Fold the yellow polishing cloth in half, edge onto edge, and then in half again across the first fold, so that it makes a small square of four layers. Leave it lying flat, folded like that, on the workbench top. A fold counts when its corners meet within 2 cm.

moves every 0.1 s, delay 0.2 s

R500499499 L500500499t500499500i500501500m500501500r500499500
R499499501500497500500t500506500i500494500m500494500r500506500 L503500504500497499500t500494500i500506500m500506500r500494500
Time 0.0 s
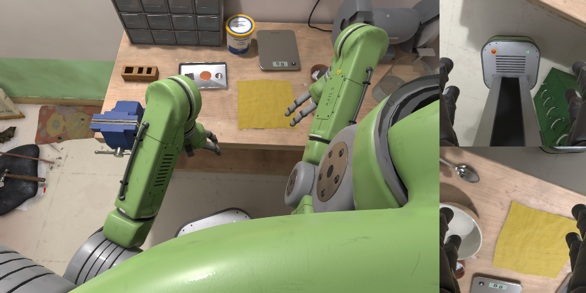C568 R572651339500600500405500470126t518426647i518574647m482574647r482426647e547613271 L481645303500600500595500531126t518574647i518426647m482426647r482574647e452610237

R498499505500493500500t500512500i500489500m500489500r500511500 L508499512499493499500t500488500i500512500m500512500r500488500
R497499510500488500500t500511500i500489500m500489500r500511500 L514499523498488498500t500489500i500511500m500511500r500489500
R496498516500483500500t500509499i500490499m500490499r500510499 L521500534498483497500t500491500i500511500m500511500r500489500
R495497520500479500500t500506500i500489500m500489500r500511500 L526500542498479496500t500494500i500511500m500511500r500489500
R495497522501477500500t500505500i500489500m500489500r500511500 L528500547498476495500t500495500i500511500m500511500r500489500e519497546
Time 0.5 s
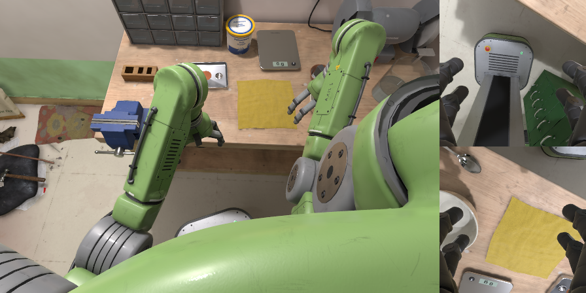C568 R571650343500600500410500457108t518438647i518562647m482562647r482438647e548612273 L486645310502600498590499544107t518562647i518438647m482438647r482562647e455610244

R495497522501475500500t500505500i500488500m500488500r500512500 L529500549498475495500t500495500i500511500m500511500r500489500e518493547
R494496522500474500500t500507500i500489500m500489500r500511500 L530499549498475495500t500493500i500511500m500511500r500489500e518492546
R494496522501475500500t500508500i500489500m500489500r500511500 L530499548499475495500t500492500i500511500m500511500r500489500
R494496522501475500500t500508500i500488500m500488500r500512500 L530499548499474495500t500492500i500511500m500511500r500489500
R494496522501475500500t500509500i500488500m500488500r500512500 L530500548498474494500t500491500i500512500m500512500r500488500
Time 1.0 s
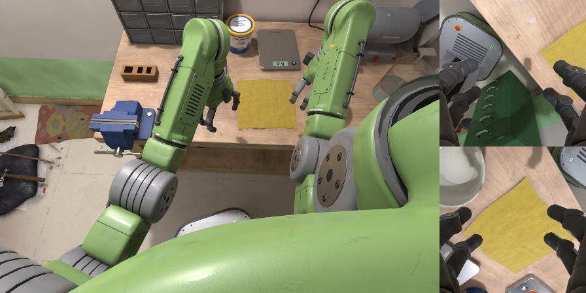C568 R568648355500600499439499421081t518448647i518545647m482545647r482455647e549607283 L502645336511599494562498579080t518551647i518455647m482455647r482545647e465606269

R494496522501475500500t500509500i500488500m500488500r500512500 L529500549499474494500t500491500i500512500m500512500r500488500
R494497521500476500500t500509500i500488500m500488500r500512500 L527499547499475495500t500492500i500512500m500512500r500488500
R495497519500478500500t500511500i500494500m500494500r500506500 L526499543499477495500t500489500i500506500m500506500r500494500
R495497514501482500500t500512500i500494500m500494500r500506500 L522499534500481496500t500488500i500506500m500506500r500494500
R496497510501487500500t500512500 L516499524500486496500t500487500i500504500m500504500r500496500
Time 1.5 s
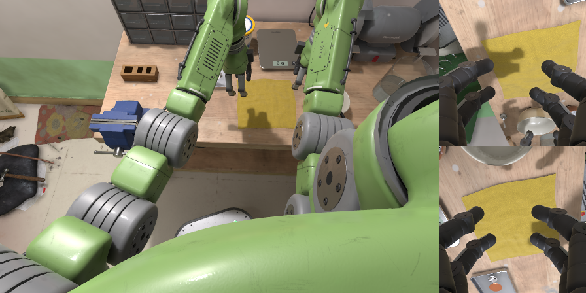C568 R565647368500600499482499402049t518462647i518527647m482527647r482473647e550603293 L518645362521598496519500598049t518538647i518473647m482473647r482527647e475600292

R498497505501493500500t500504499i500491498m500491498r500509498 L509499513501492497500t500495499i500509498m500509498r500490498
Rt500515494i500475490m500475490r500525490 L502499505t500484494i500525490m500525490r500475490
Rt500502500i500499500m500499500r500501500 L499499500501499500500t500496499i500504499m500504499r500496499
R499499498t500509499i500492498m500492498r500508498 Lt500500501i500492502m500492502r500508502
R499499498500500500500t500496503i500513505m500513505r500487505 Lt500505503r500514505
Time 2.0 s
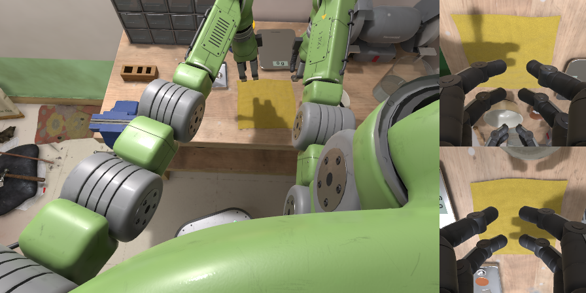C568 R564646372500600500499500400012t518481644i518509642m482509642r482491642e550601298 L525645372525597499501500600010t518517644i518491642m482491642r482509642e479589301

L499500498
R500500499i500510502m500510502r500490502 L499500498i500497501m500497501
R500504499 L499504498
R499510499e500512502 L499510498e500508501
R499517498e500520501 L499517498e500517501
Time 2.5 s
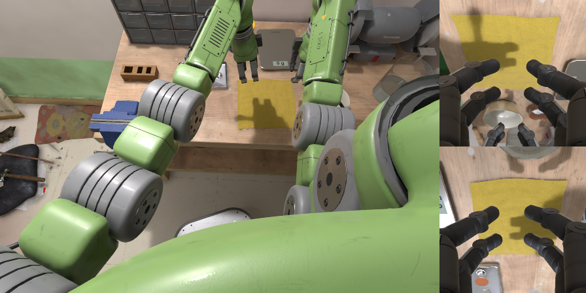C568 R564647372500600500499500400028t518478647i518522646m482522646r482478646e550601298 L525646372525597500501500600029t518522647i518477646m482477646r482522647e479590301

R499523498e500524501 L499523498e500522501
R500526499e500525501 L500526499e500522501
R500525499e500524501 L499525498e500522501
R500522499e500523501 L499522498e500521500
R499520498e500522501 L499520498e500520501
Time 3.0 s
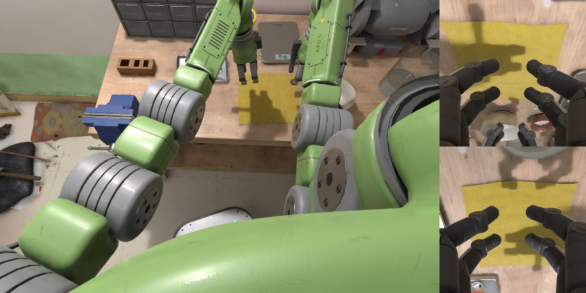C568 R564649372500600500499500400029t518478647i518523646m482523646r482477646e550602297 L525648372525597499501500600029t518522647i518477647m482477647r482522647e479590301

R499519498e500522502 L499520498e500520501
R499521499e500522502 L499521498e500520501
R500521499e500521502 L499520498e500519501
R500517499e500519502 L499517498e500518501
R499511499e500516502 L499512499e500516501
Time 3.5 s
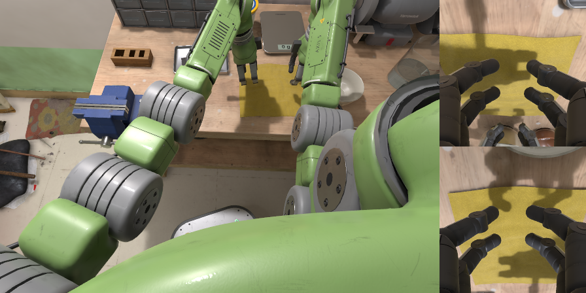C568 R564649372500600500499500400029t518478647i518523646m482523646r482477646e550603298 L525648372525597500501500600029t518522647i518477647m482477647r482522647e479590301

R499504499 Le500508501
hold
hold
hold
hold
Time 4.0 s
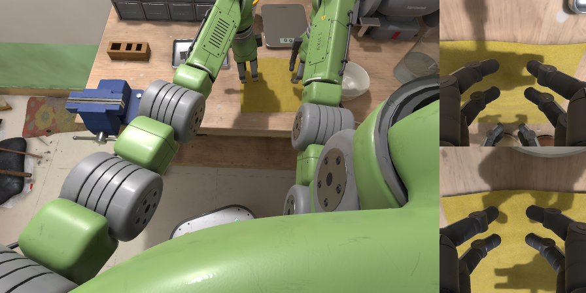C568 R564647372500600500499500400029t518478647i518523646m482523646r482477646e550602298 L525646373525597500501500600029t518522647i518477647m482477647r482522647e479590301

R501504495500499500500t500498500i500502500m500502500r500498500 L501504494500499499500t500502500i500498500m500498500r500502500
R502508492t500497500i500503500m500503500r500497500 L503508490500498499500t500503500i500497500m500497500r500503500
R501510493501499500500 L502511490
R500510496 L501510494
R500507498
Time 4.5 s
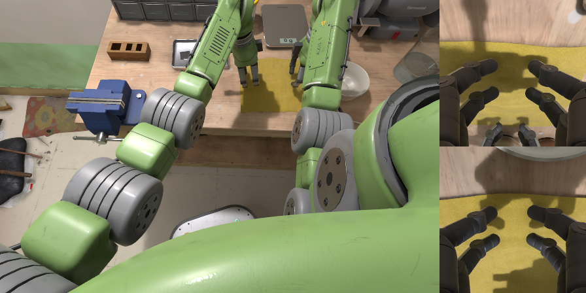C568 R565650370500600500500500400033t518475647i518525646m482525646r482475646e550603296 L526649370526596500499500600033t518524647i518475647m482475647r482524647e479593299

L500501498
hold
hold
hold
hold
R499498498 L499499498
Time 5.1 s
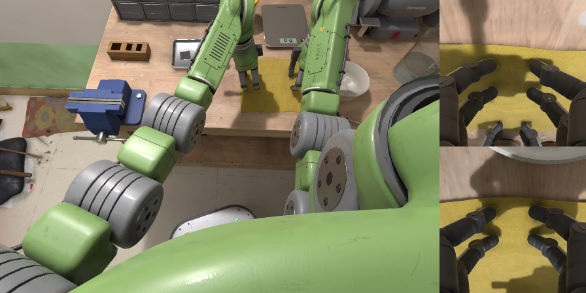C568 R565652370500600500500500400035t518475647i518526646m482526646r482474646e550605295 L526651369526596500499500600035t518525647i518474647m482474647r482525647e479596298

L498499498
hold
R499499498 L499499498
hold
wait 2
R500500499 L500501498
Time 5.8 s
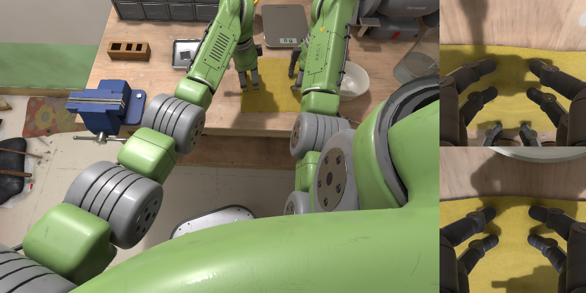C568 R565652370500600500500500400035t518475647i518526646m482526646r482474646e550605295 L526651369526596500499500600035t518525647i518474647m482474647r482525647e479596298

R500501499
L500501499
R499500499
L499500498
L499500498
hold
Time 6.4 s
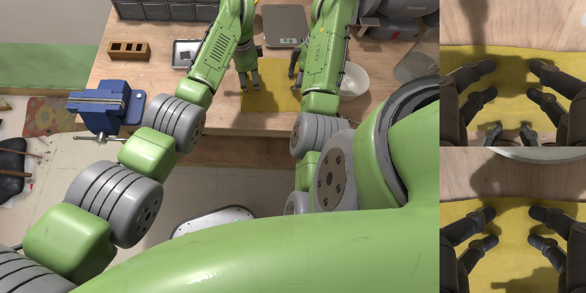C568 R565653370500600500500500400035t518475647i518526646m482526646r482474646e550605295 L526652369526597500500500600035t518525647i518474647m482474647r482525647e479596298

hold
hold
R500500499 L499500498
hold
R499500498 L500500499
R499500498 L500500499
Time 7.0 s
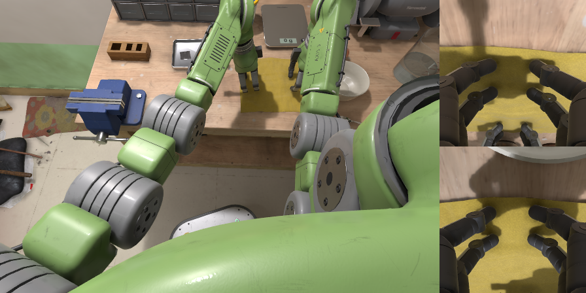C568 R565653370500600500500500400035t518475647i518526646m482526646r482474646e550606295 L526652369526596500500500600035t518525647i518474647m482474647r482525647e479596298

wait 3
R499500499
L499501498
R500500499
R500500499
hold
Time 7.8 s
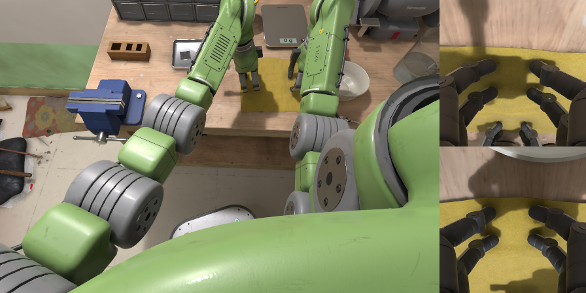C568 R565654370500600500500500400035t518475647i518526646m482526646r482474646e550606295 L526652369526597500500500600035t518525647i518474646m482474647r482525647e479596298

R499500499 Li500500501
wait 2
Rt500505500i500496500m500495500r500505500 Lt500495500i500505500m500505500r500494500
L500501499
R499501499t500505500i500496500 Lt500495500i500505500m500505500r500494500
Rt500505500i500496500m500495500r500505500 Lt500495500i500505500m500505500r500494500
R500502499t500505500i500496500 Lt500495500i500505500m500505500r500494500
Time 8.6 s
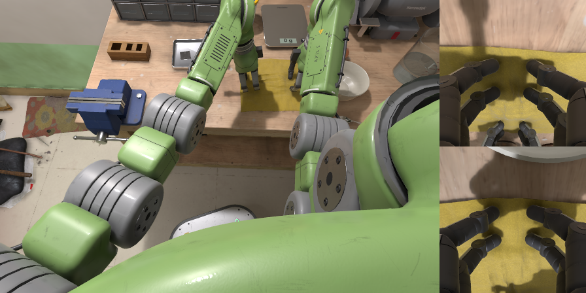C568 R565654370500600500500500400028t518479647i518523646m482522646r482478646e550606295 L526652369526597500499500600028t518521647i518478647m482478647r482521647e479596299

Rt500505500i500496500m500496500r500505500 L499502499t500495500i500505500m500505500r500494500
Rt500505500i500496500m500496500r500505500 Lt500495500i500505500m500505500r500494500
Rt500505500i500496500m500496500r500505500 Lt500494500i500505500m500505500r500494500
R499501498t500505500i500496500m500496500r500505500 Lt500494500i500505500m500505500r500494500
Rt500505500i500496500m500496500r500505500 Lt500494500i500505500m500505500r500494500
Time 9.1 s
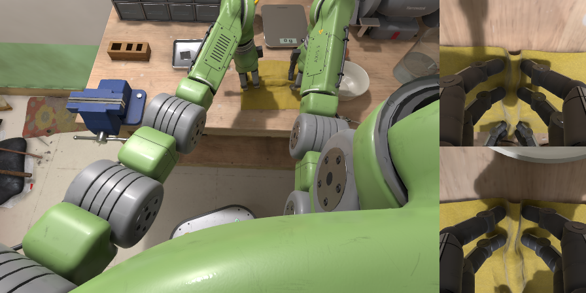C568 R565654370500600501501501400013t518487647i518516646m482516646r482486646e550606295 L526652370526597500499500600014t518514647i518484647m482486647r482511647e479596299

Rt500505500i500496500m500496500r500505500 Lt500494500i500505500m500505500r500494500
R500502499t500505500i500496500m500496500r500505500 Lt500494500i500505500m500505500r500494500
Rt500505500i500496500m500496500r500505500 Lt500494500i500505500m500506500r500494500
Rt500505500i500496500m500496500r500505500 Lt500494499i500505500m500507499r500494499
Rt500501500i500495500m500496500r500505500 Lt500493499i500507499m500509498
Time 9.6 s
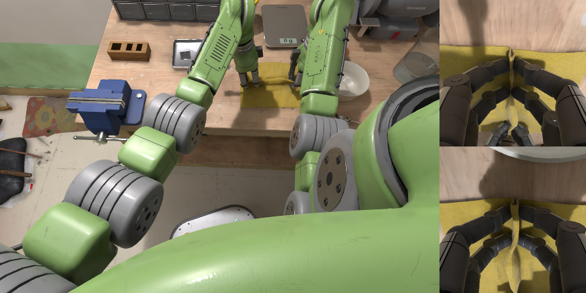C568 R565654370500600501501501400002t518494647i518512646m482510646r482493647e550606295 L526652370526597501500500600001t518507648i518490647m482490648r482506649e479596299

Ri500497500m500495500r500506500 Lt500496499i500503499m500506498
R499502498t500500499i500499499m500494499r500506499 Lt500482490i500523488m500526486r500473485
Rm500493499r500502499 L499503497t500469479i500541471m500543469r500457467
Rt500515493i500479490m500478489r500522488 L499502497t500461469i500551455m500553452r500447449
Rt500528483i500461475m500461473r500539471 L499502498i500551456m500552453r500448450
Rt500536473i500451460m500451456r500550454 Lt500461470
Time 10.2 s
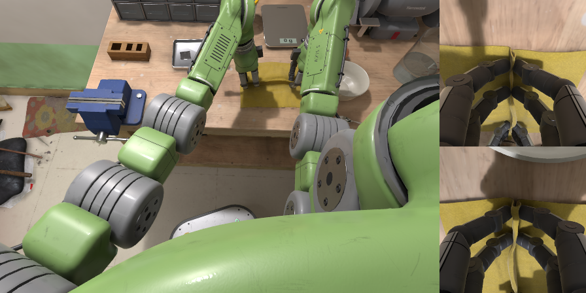C568 R565654370500600501500501400002t518494647i518512647m482510648r482493648e550606295 L526652370526597500500500600000t518506648i518490647m482491648r482506649e479596299

R500502499m500451457 Lr500448451
R500501499
Ri500452461
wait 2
R500493498 L499493498
R500483498 L499484498
R499473499r500549455 L500473499t500463473i500549460m500550457r500450455
R499466499 L499467499501499500500t500468479i500543470m500545467r500455465
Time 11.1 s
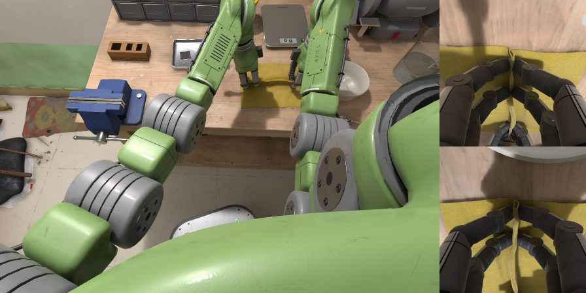C568 R565652369500600500500500400000t518496646i518511646m482509647r482494647e550604295 L526650369526597500499500600000t518505647i518490647m482491648r482506649e479595298

R499464503502499500500e501485508 L499464503503499500500t500474484i500536478m500538476r500462474
R499465509505499500500e501491509 L499466508506500500500t500477487i500532482m500534480r500466478
R499468518510500500500e502496508 L499468517511500501500t500478488i500529484m500531482r500468481
R499472526515500500500 L499473525514500501500
R499483531516500500500 L499484530515500500500
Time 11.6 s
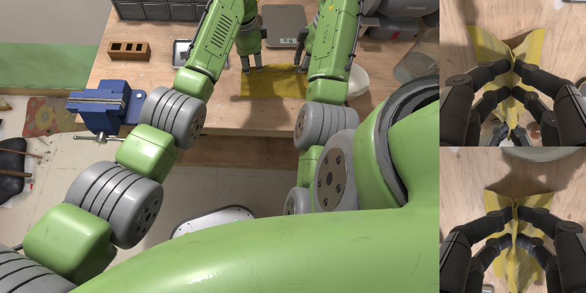C568 R565636372500600504501504400000t518496646i518511646m482509647r482494647e550598297 L526635372526596505499495600000t518506648i518490647m482491648r482506649e479591299

R499494532516500500500 L499493532515500500500
R499499527513500500500 L499500526513500500500t500475485i500534479m500536477r500463475
R499500519510500500500 L499500518510500500500t500471482i500539474m500541472r500459470
R499500509506500500500 L499500509506500500500t500468479i500543470m500544467r500455465
Lt500473483i500536477m500538475r500461473
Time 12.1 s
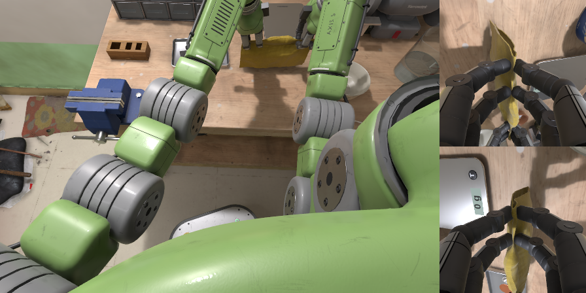C568 R564627390500595531501531405000t518496646i518510646m482509647r482494647e551603302 L526626389525592531499468595000t518506648i518490647m482491648r482506649e480588300

R500499499 Lt500478488i500529484m500531482r500468480
hold
hold
hold
hold
